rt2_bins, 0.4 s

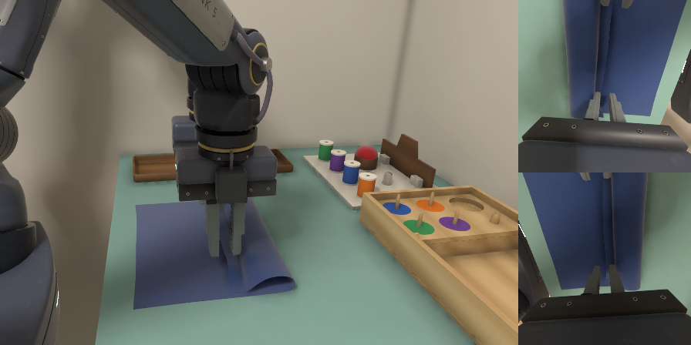R 398 -31 38, 0 0 -100, 100 -3 0, 16. L 404 114 38, 0 0 -100, -100 3 0, 16. Base. Camera 306 -489 323, 26 89 -37, 97 -26 4

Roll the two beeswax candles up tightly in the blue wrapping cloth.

0 110 128 116 128 128 128 211 110 128 116 128 128 128 211 128 128 128
